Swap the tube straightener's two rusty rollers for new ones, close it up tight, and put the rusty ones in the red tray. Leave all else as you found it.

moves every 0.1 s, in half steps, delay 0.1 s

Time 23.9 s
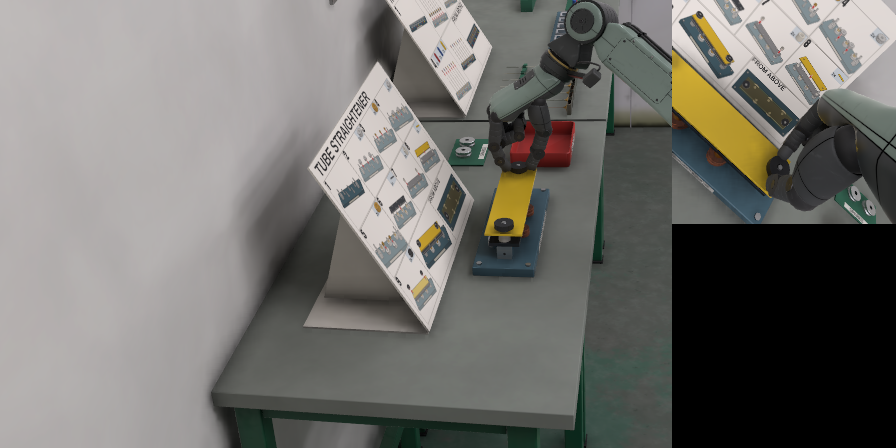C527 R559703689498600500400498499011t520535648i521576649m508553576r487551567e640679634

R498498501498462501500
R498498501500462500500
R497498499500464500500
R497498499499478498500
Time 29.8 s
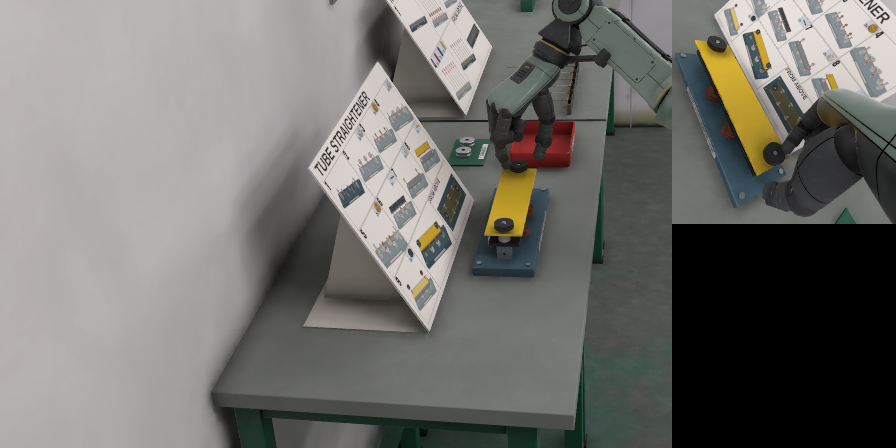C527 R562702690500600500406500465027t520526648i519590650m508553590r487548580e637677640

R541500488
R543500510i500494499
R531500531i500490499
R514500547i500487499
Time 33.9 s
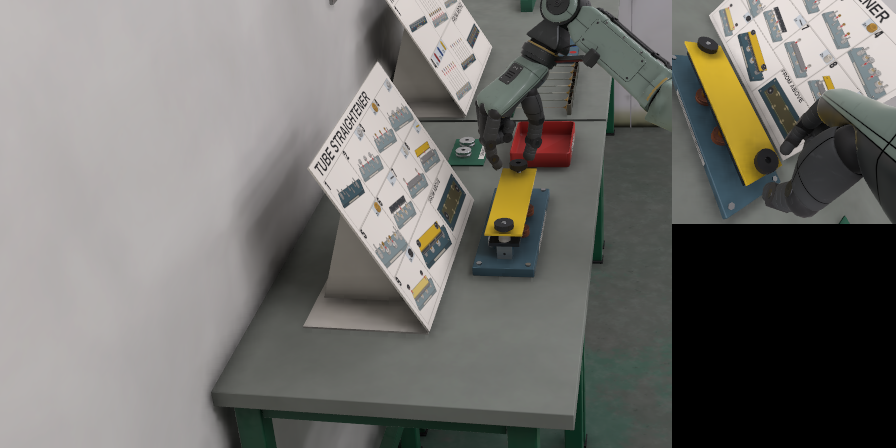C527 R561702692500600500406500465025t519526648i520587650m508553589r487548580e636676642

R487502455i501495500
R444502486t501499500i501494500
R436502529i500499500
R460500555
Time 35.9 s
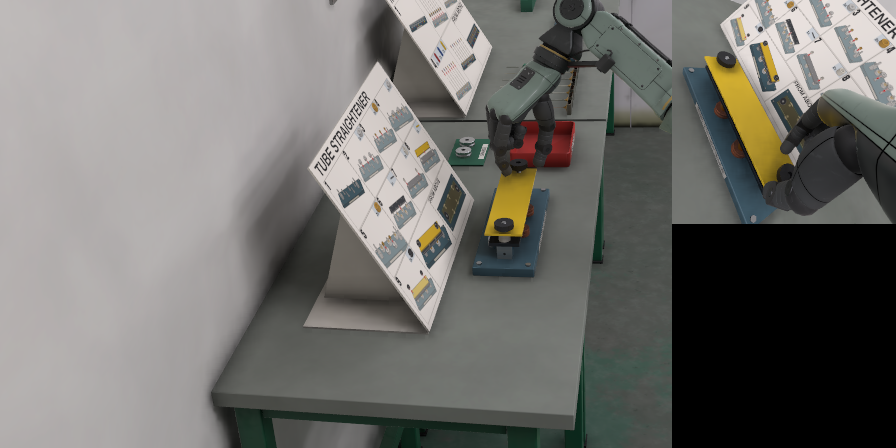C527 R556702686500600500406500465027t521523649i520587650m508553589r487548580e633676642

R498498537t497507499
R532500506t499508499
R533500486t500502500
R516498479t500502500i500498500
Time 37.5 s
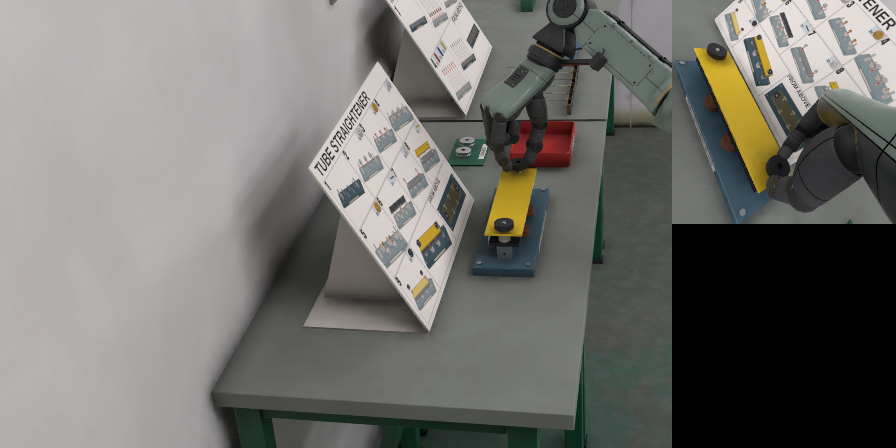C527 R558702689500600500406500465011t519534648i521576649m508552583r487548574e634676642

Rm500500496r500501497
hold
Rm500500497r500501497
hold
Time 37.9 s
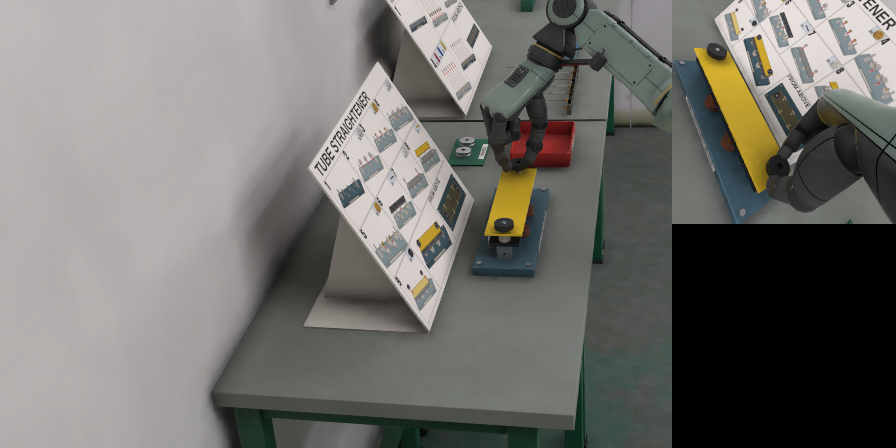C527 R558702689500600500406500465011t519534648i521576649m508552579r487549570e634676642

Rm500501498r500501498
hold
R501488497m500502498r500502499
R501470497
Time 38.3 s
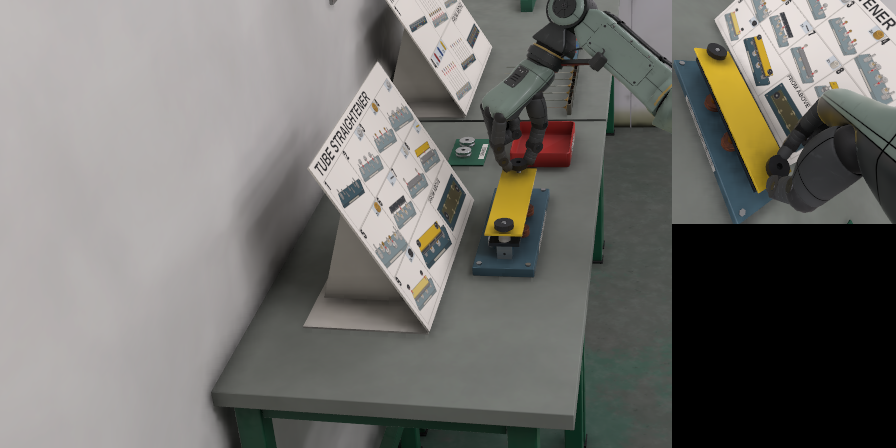C527 R558702689500600500406500465012t519534648i521576649m508553577r487551568e634676642

R498462492500502500500t502511498i502489497
R499468480500504500500
R498480465500506500500
R498494452500508500500
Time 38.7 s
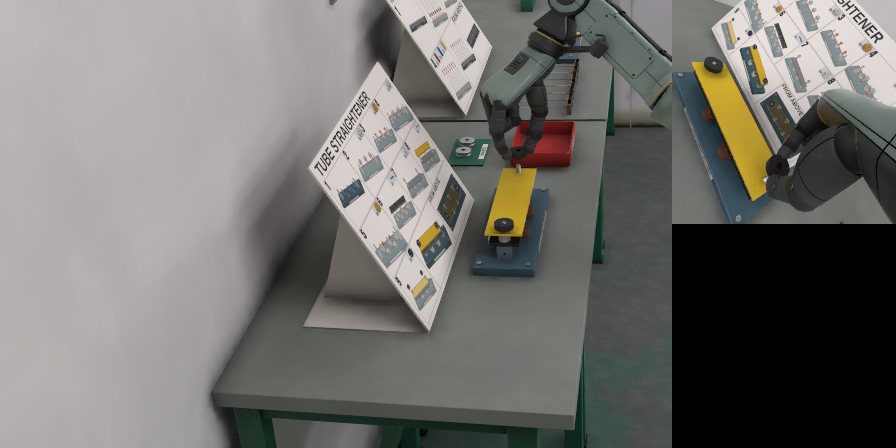C527 R558695687500600500406500466012t519534648i521576649m508555575r487552567e634676642

R498502436499512498500
R494506420499516498500
R494506411498518501500
R495506409499518503500
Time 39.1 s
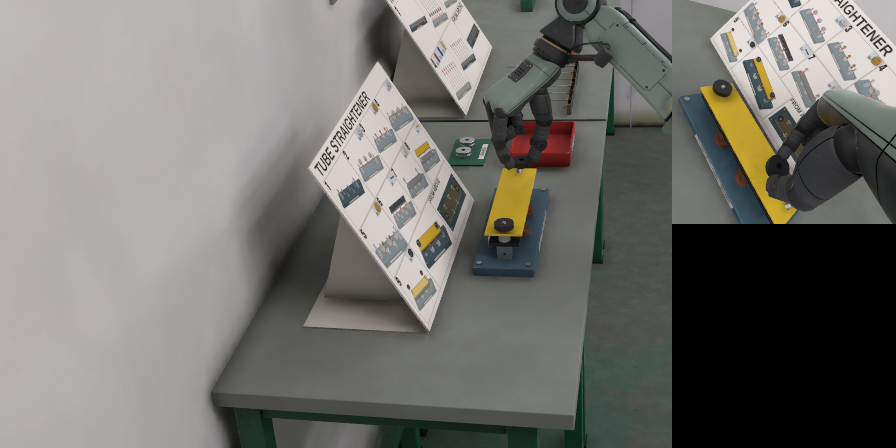C527 R558695670501600500403501477012t519534648i521576650m508555575r487552567e641680629

R496506411500516500500
R494506411500516500500
R494506411498518501500
R496506411498518501500
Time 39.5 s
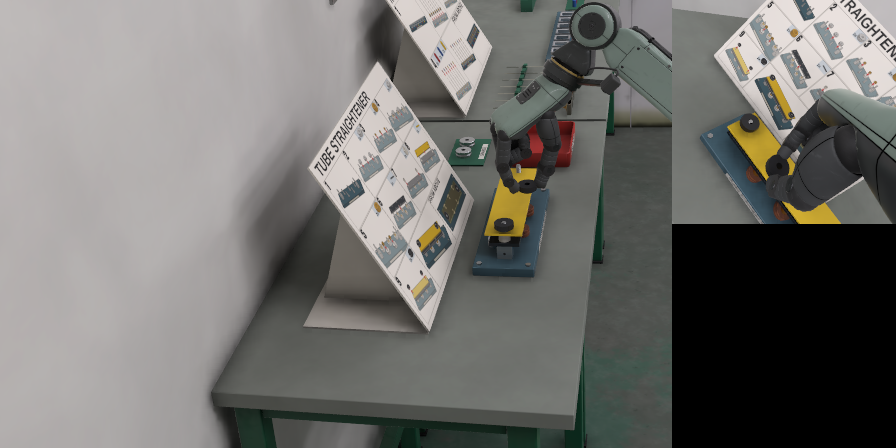C527 R557696653500600500401501489012t519534648i521576650m508555575r487552567e649681620

R494506411498516501500
R495506413498516501500
R496510415501516502500
R495518418501516502500
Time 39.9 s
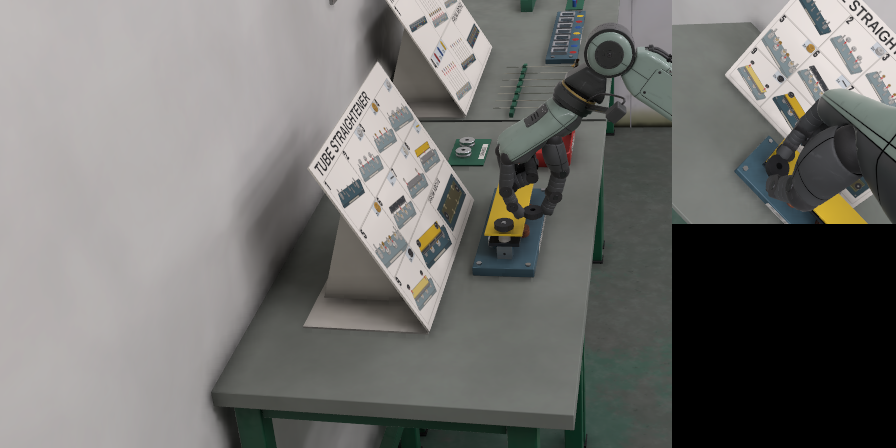C527 R556697633501600500400501503012t519534648i521576650m508555575r487552567e658681615

R494526420498516501500
R494538420498514501500
R496542424498514501500
R497542430498514501500
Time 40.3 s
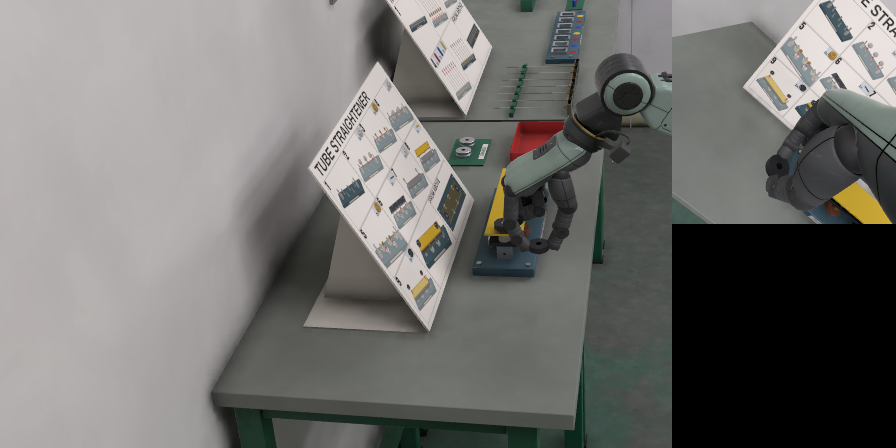C527 R556705613500600501401500516012t519534648i521576650m508555575r487552567e665681617

R497538441498512501500
R497540454498508501500
R497540470498504501500
R498538487
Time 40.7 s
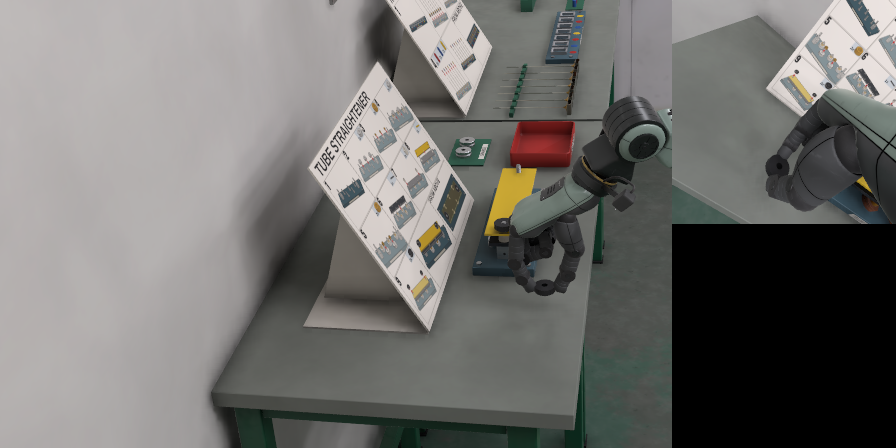C527 R555714601500600500403500524012t519534648i521576650m508555575r487552567e665681619

R501532497
R503518501
hold
hold
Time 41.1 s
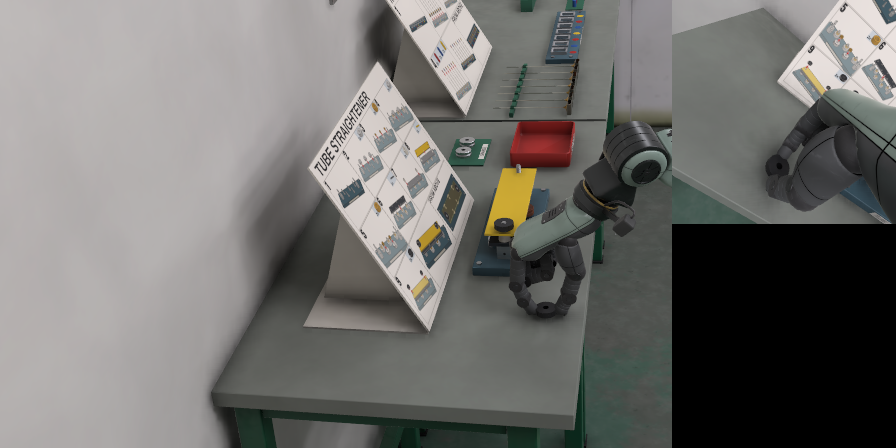C527 R555719600500600500403500525012t519534648i521576650m508555575r487552567e667681620

hold
Rt501507499i501494499
Rt500501500i500499500
Rt500499500i500501500
hold
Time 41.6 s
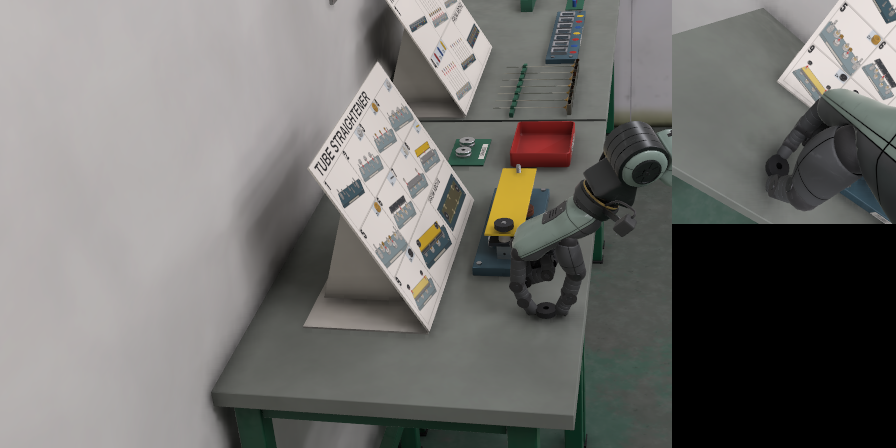C527 R555719600500600500403500524013t519533649i521577650m508555575r487552567e667681620

Rt500499500i500501500
Rt500499500i500501500
Rt500496500i499504500
Rt500493500i499507500m500499506r500498505
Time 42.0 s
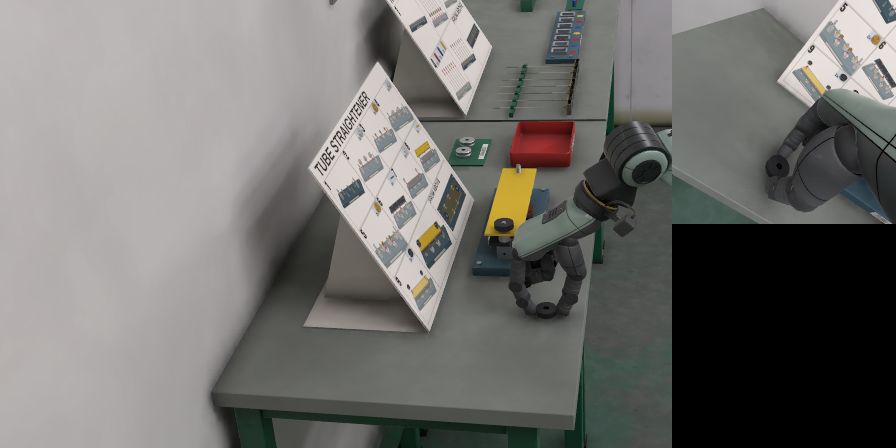C527 R555719600500600500403500524015t519532649i521578650m508555575r487552567e667681620

Ri499507500m500497509r500499506
Rt500497500m499499510r500499506
Rm499500507r500499506
Rm500500503r500498505
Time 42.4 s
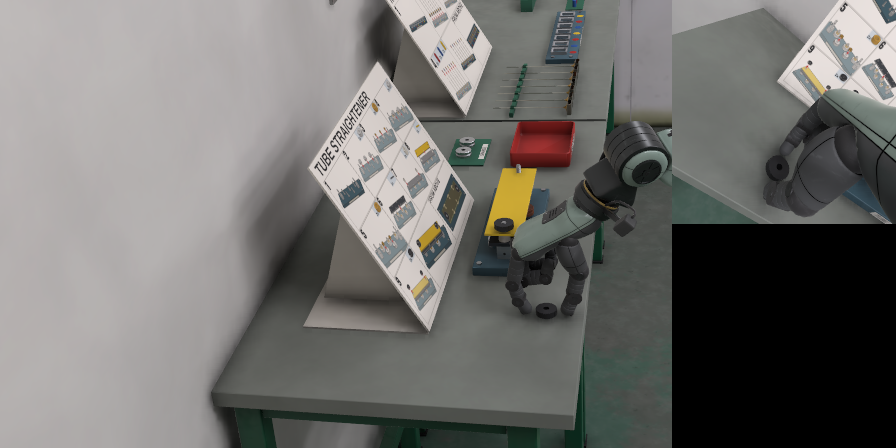C527 R555719600500600500403500524024t519526649i520586650m508552585r487551574e667681620

R500492500m500500503r500498505
R500476500
R499462503500502500500m500500503
R495458513
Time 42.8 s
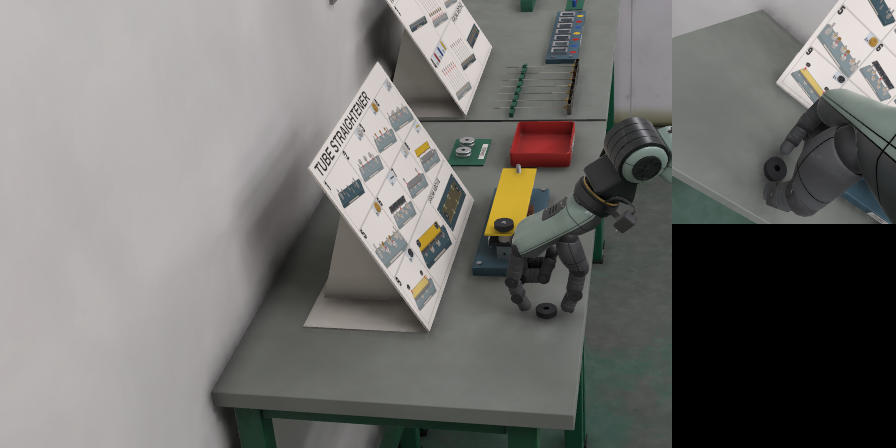C527 R555715600499600500403500525025t519526649i520586650m508552588r487548579e666681619

R494462523500504500500
R493472535500508500500
R488476548500510500500
R486474563502512499500
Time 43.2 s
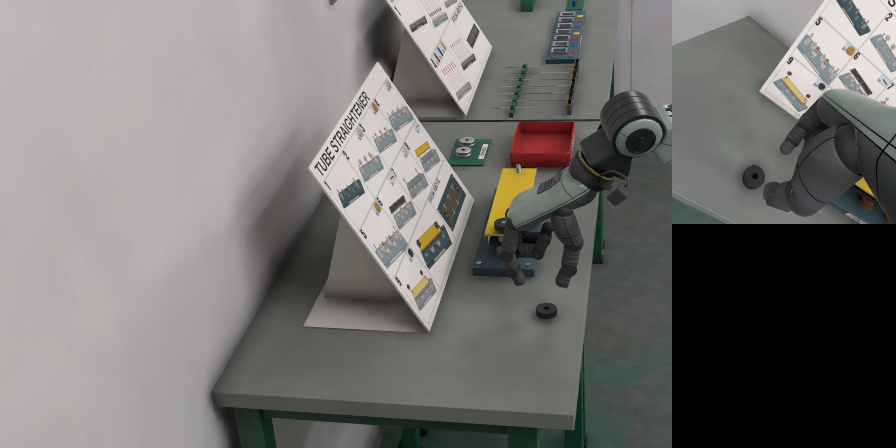C527 R554708606499600499404499529024t519526649i520586650m508552590r487548579e663681618

R485470572502514499500
R482468576501514502500
R484468575501514502500
R485468574503516501500
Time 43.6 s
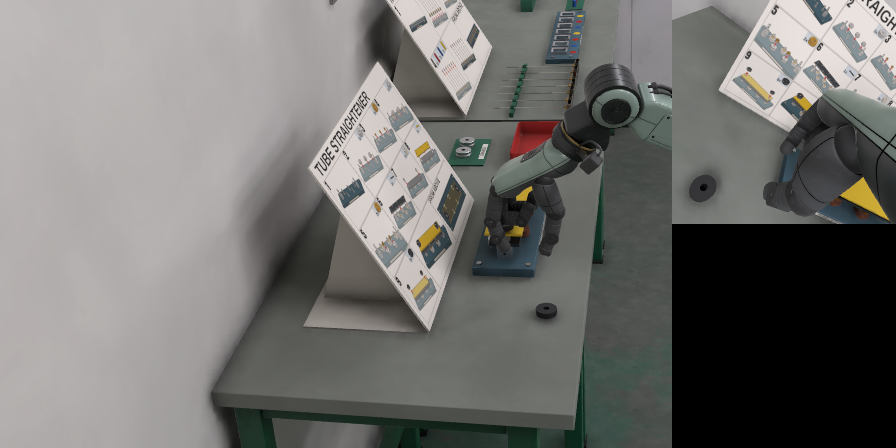C527 R550701622499600499408499539024t519526649i520586650m508552590r487548579e657681616

R486474567503514501500
R488480553502510499500
R492492538502508499500
R493510526503506501500
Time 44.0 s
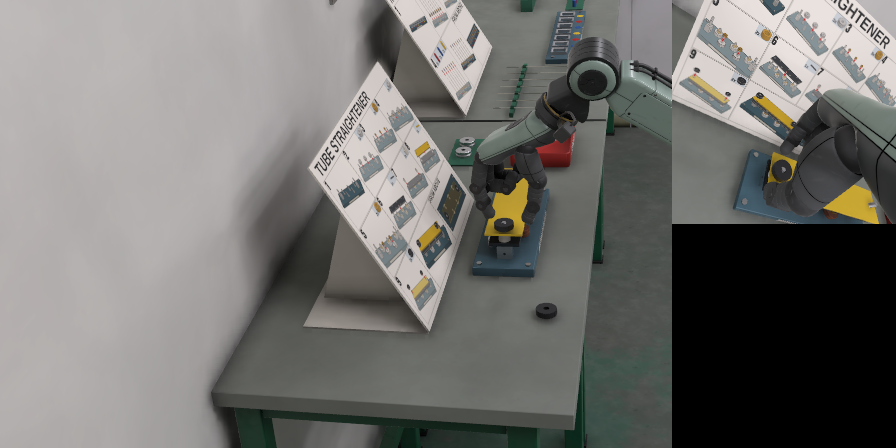C527 R547696636499600500412499547024t519526649i520586650m508552590r487548579e650681617

R495524518503504501500
R500532509
R501528502t501503500i500498500
R499516498t500506500i500494500
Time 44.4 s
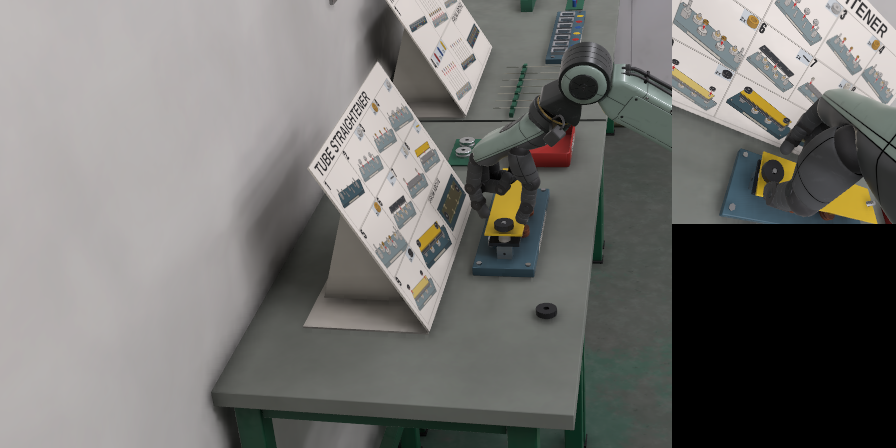C527 R546702639499600501413499549024t519526649i520586650m508552590r487548579e653681616

R499506498t500509500i500491500
Rt500501500i500499500
Rt501506499i501494499m500500498r500500499
Rt501513497i502488497m500500496r500500496
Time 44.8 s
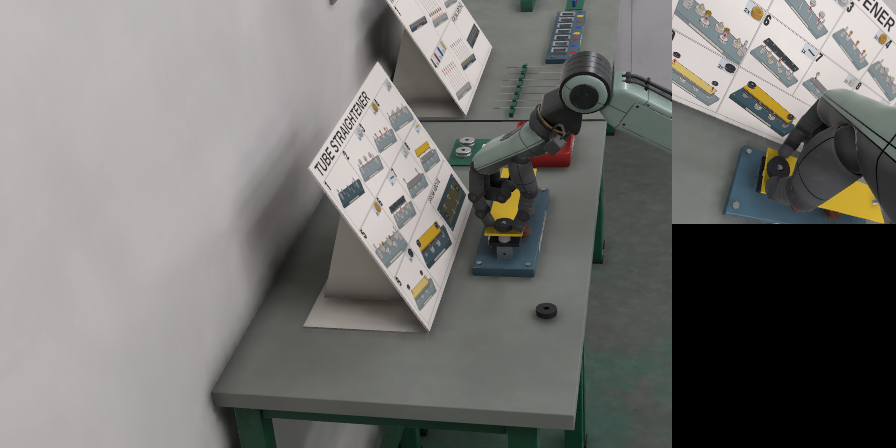C527 R546703639498600501413498549015t519532649i520580650m508552590r487548579e653681616

Rt502520495i503481495
Rm500500496r500500496
Ri502484495m500500496r500500497
Rt501518495m500500496r500500497
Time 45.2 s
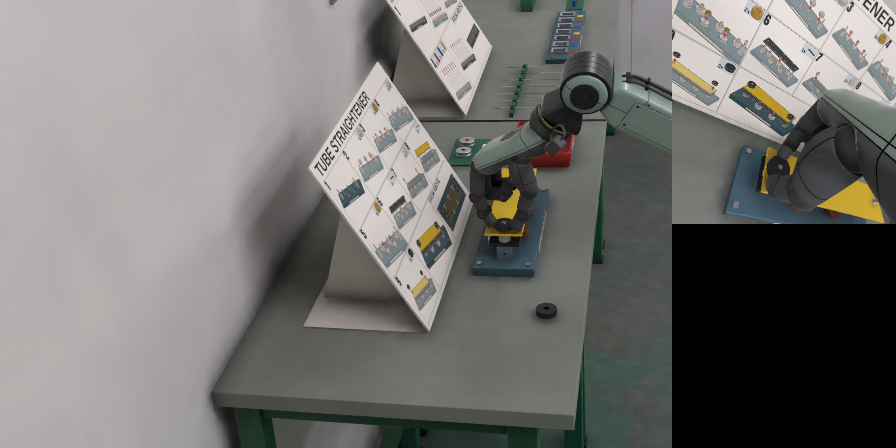C527 R546703639498600501413498549010t520535648i521576649m508552585r487548575e653681616

Rm500500496r500501497
R500498500500494500500m500500496r500501497
R500498500500478500500
R500498500500466500500m500500496r500501497
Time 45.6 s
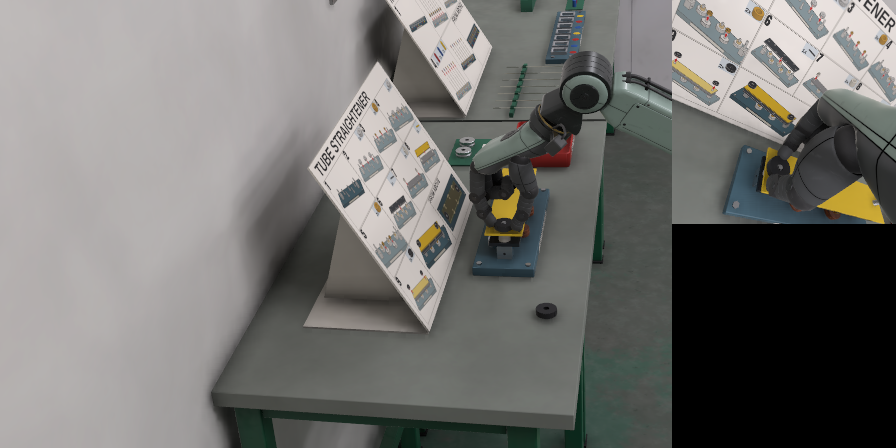C527 R546703639499600501411498545010t519535648i521576649m508552580r487549571e653681616

R500498500500464500500
R500498500498464501500
R500498500498462501500m500502499r500501498
R498498501500462500500
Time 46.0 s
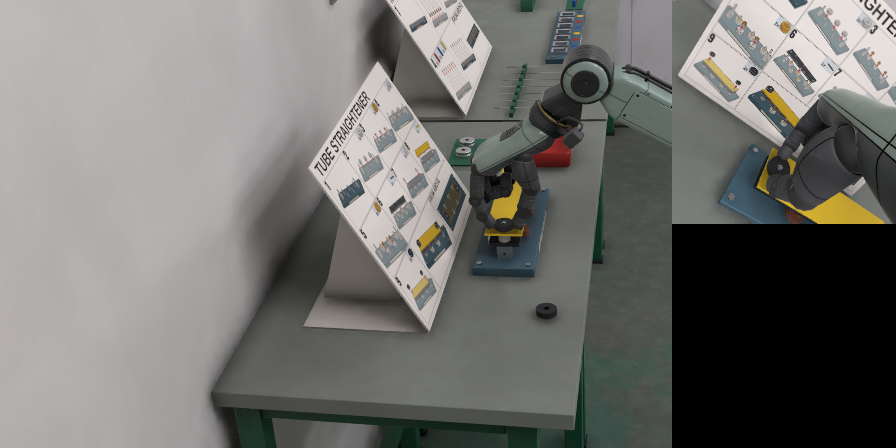C527 R546703639498600500402498519010t519535648i521576649m508552576r487550569e653681617

R498498501500462500500
R500498500500464500500
R500498500500464500500
R497498499498462501500
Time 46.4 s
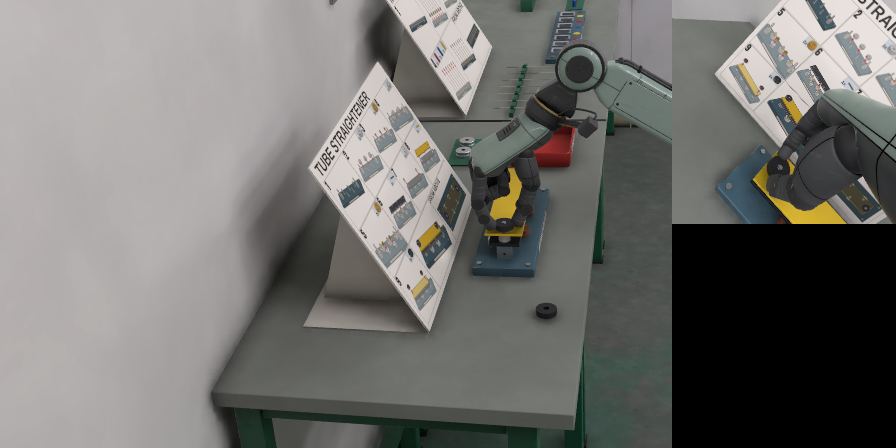C527 R546703639498600500401498490011t519535648i521576649m508554576r487551567e649681618

R498498501498462501500
R500498500500470500500
R497498499500484500500
hold
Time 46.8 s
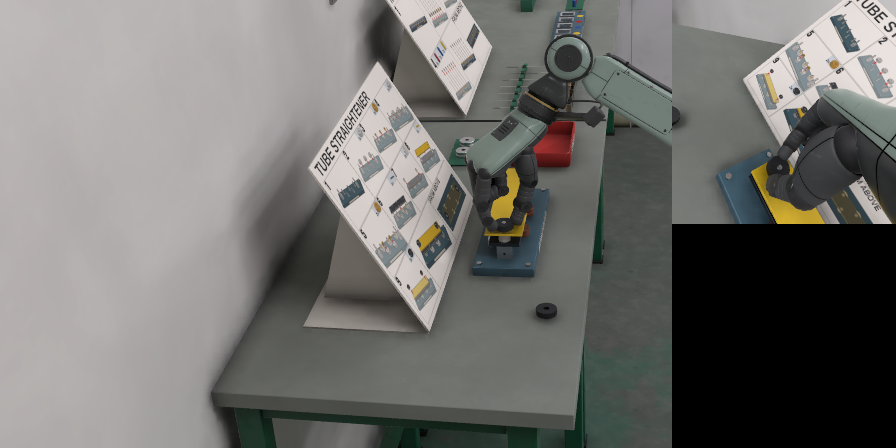C527 R546703639498600500406498465011t519535648i521576649m508554576r487551567e645681621

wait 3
Rt501511497i501491497
Rt500502500i500498500
Rt500499500i500501500
R500500500
Rt500500499i500501500
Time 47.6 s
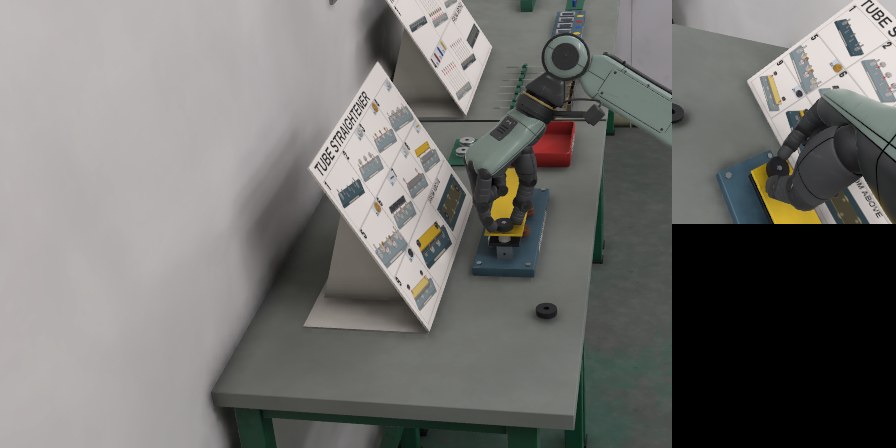C527 R546703638498600499407498465015t519532649i521577649m508554576r487551567e644681621

R500500500i500501500
Rt500497500i499504500
Rt500492500i499508500m500501504r500498505
Rm500498509r500499506
Rt500496500m500498509r500499506
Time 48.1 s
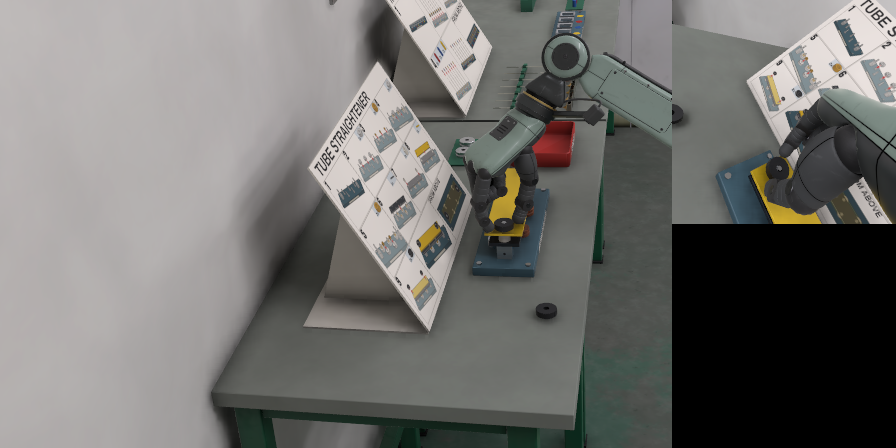C527 R545703638498600499406498465025t519526648i520584649m508554580r487550571e644681621

Rm499498508r500499507
Ri500501500r500499506
R505500502r500499505
R515500504501500497500m500501502
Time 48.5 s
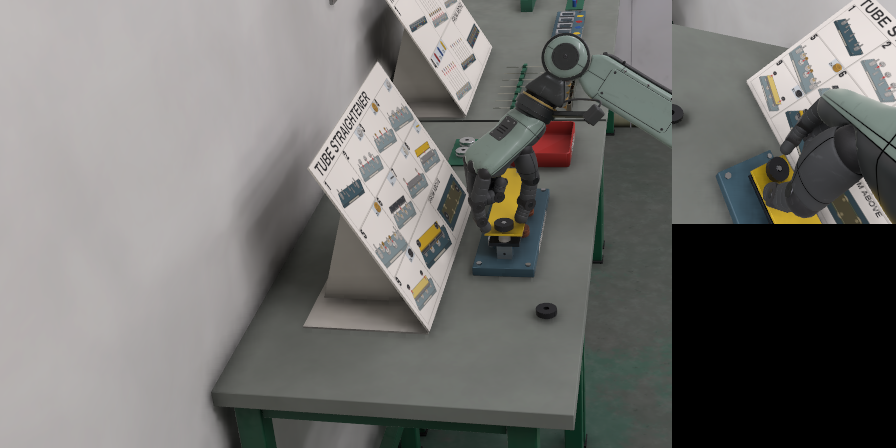C527 R546703639498600499406498465025t519525648i520587650m508552588r487549578e645681621

R525500501502500495500
R530500488501500497500
R536500482i500498500m500500501
R542500495i500495500
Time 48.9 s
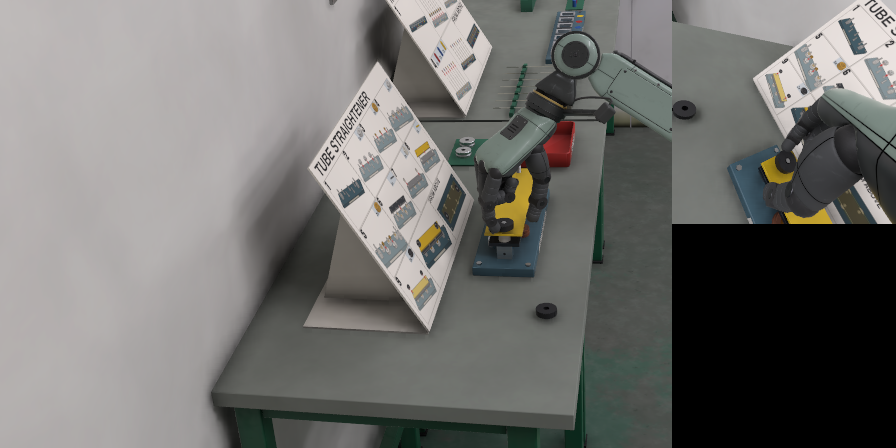C527 R552703637499600500406499465028t519525648i519592650m508553589r487548579e649681619

R540500514i500493500
R526500534i500491499
R507502546i499491499
R481500547i498496499
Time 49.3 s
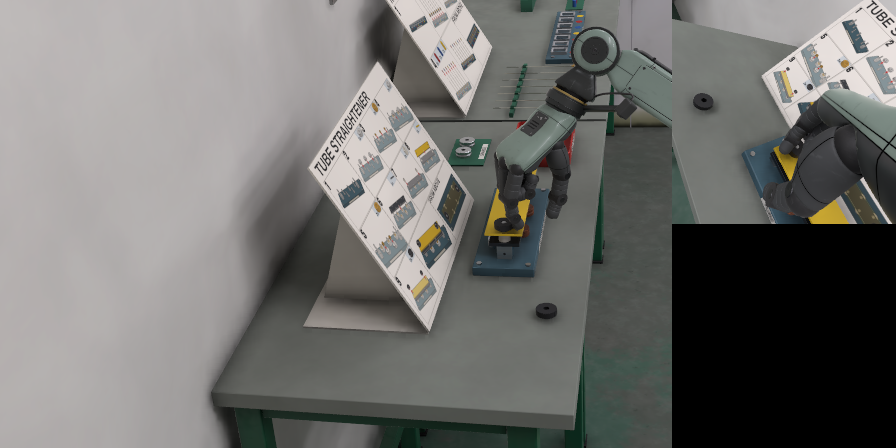C527 R558702642499600500407499464023t519525648i521582649m508552589r487548579e651681618

R466500530
R458500505i498503501
R462500481i498504501
R477500462i498509501
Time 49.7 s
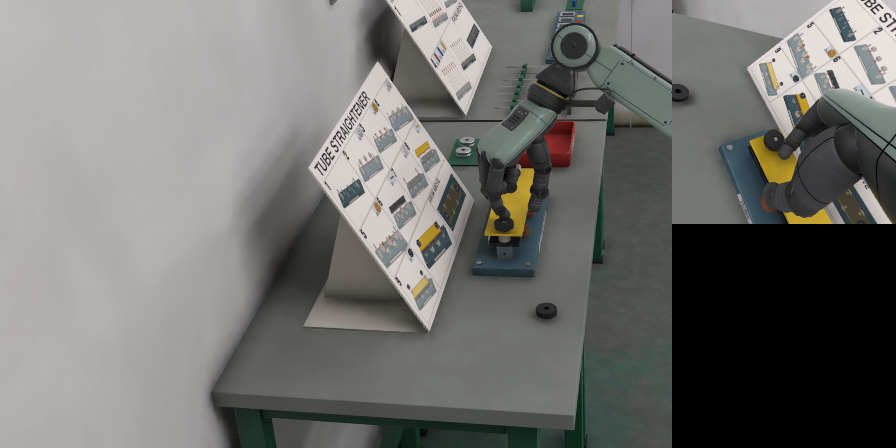C527 R550702646500600500406500465020t519525648i521577649m508552589r487548579e645681622

R494500452i497511501
R517502445i498506500
R535500462
R545500491i499497500
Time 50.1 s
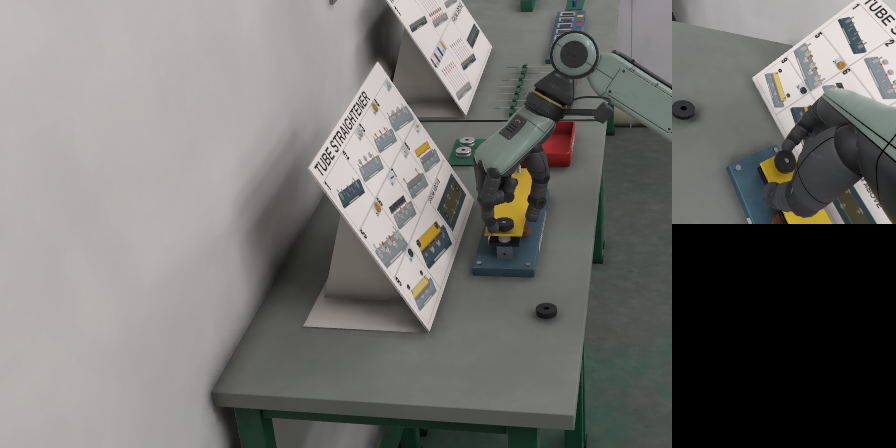C527 R551703637500600500406500465028t519525648i519592650m508552589r487548579e647681620

R539500521i499496500
R523500538i500493499
R504502545i499493499
R483502551i497493499
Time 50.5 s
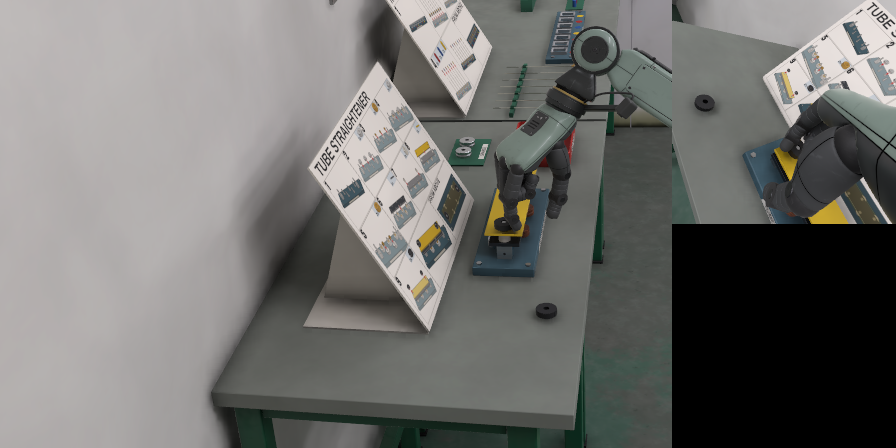C527 R558702641500600500407500463024t519525648i521583649m508552589r487548579e651681618

R465500537
R455500509i498504500
R460500482i497506501
R474500461i497507501
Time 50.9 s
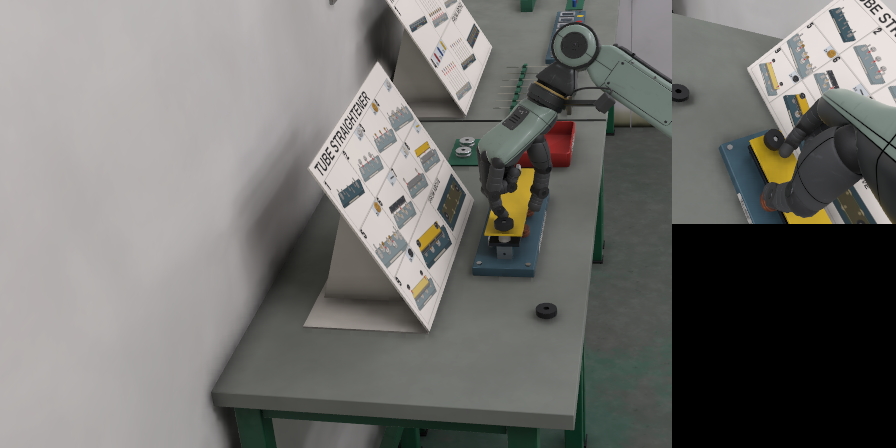C527 R550702646500600500406500465022t519525648i520581649m508552589r487548579e645681622

R494500452i497508501
R519500453i498502499
R534498470i499498499
R541500493i499495499
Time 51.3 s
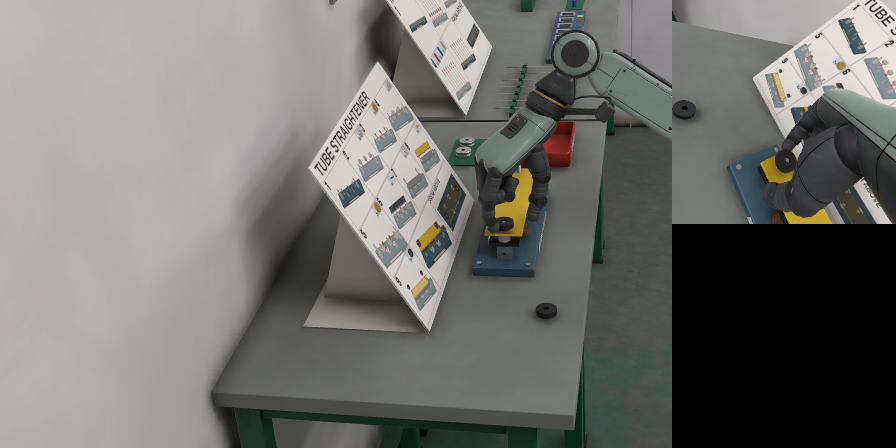C527 R552702637500600500406500465029t519525648i518594650m508552589r487548579e649681619

R539502516i499493499
R527500536i500490499
R508500547i499489499
R482500554i497489499
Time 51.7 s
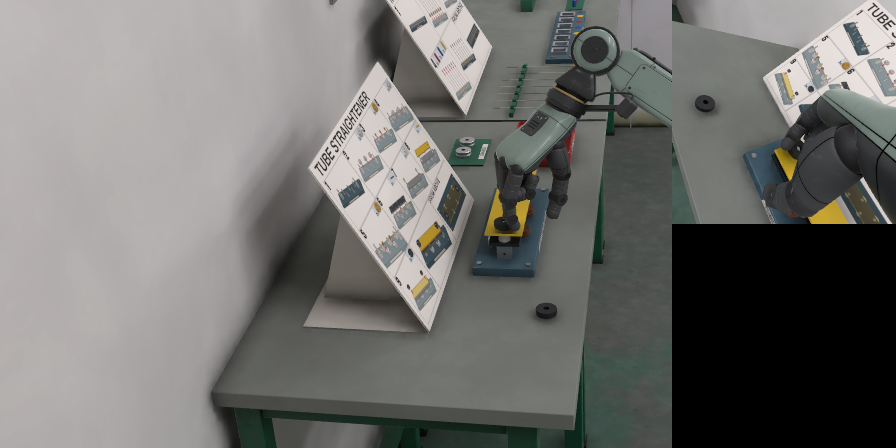C527 R558702641500600500407499463024t519525648i521584649m508552589r487548579e651681618

R464502540i497498500
R456502511i498502500
R461500479i498502500
R476498461i497506501
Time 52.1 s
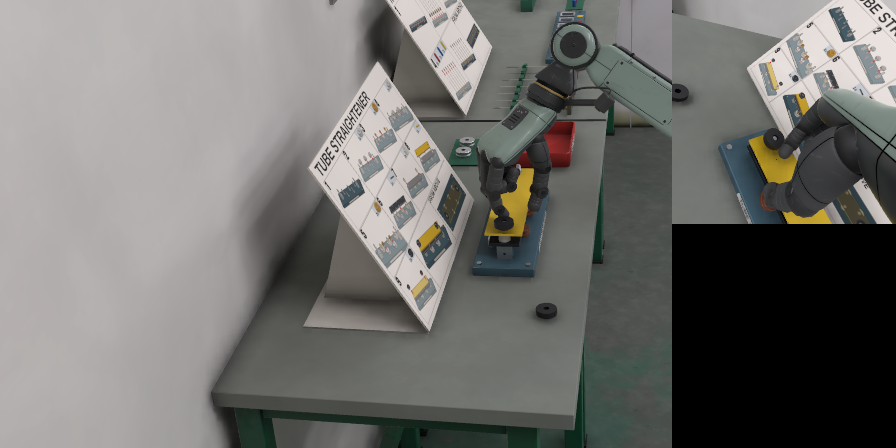C527 R550702645500600500406500465022t519525648i520579649m508552589r487548579e644681622

R496500451i497507501
R518502451i498502500
R536500469i498497499
R545500491i499495499
